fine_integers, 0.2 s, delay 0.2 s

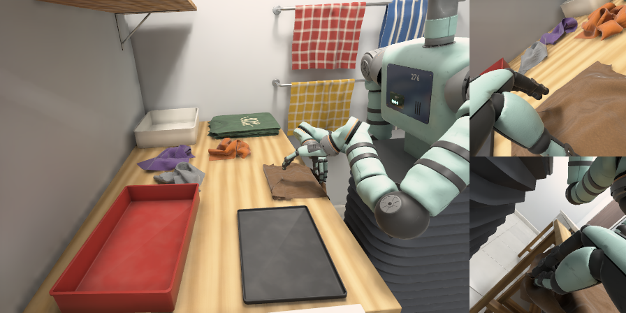R 280 -95 762, -6 45 -89, 0 89 45, 0, tips 10 34 105, 18 38 104, 3 42 106. L 379 -51 838, 17 -29 -94, -96 15 -22, 81, tips 12 11 103, 17 -86 105, 3 -89 106. Base. Camera 619 715 1258, -4 -90 -43, -100 6 -5
28004,-9530,76233,143,-30005,-7184,0,987,3367,10451,1803,3840,10422,261,4186,10566,37908,-5098,83849,19395,-23353,5208,8060,1236,1053,10313,1735,-8579,10528,339,-8908,10575,0,0,0

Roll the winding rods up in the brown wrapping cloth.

28009,-9536,76225,139,-30004,-7188,0,1629,6185,9029,1483,2213,9557,443,3089,9945,37847,-5315,83154,21165,-22179,5736,8060,1234,1070,10365,1750,-8932,10375,339,-8923,10573,-25,1,0
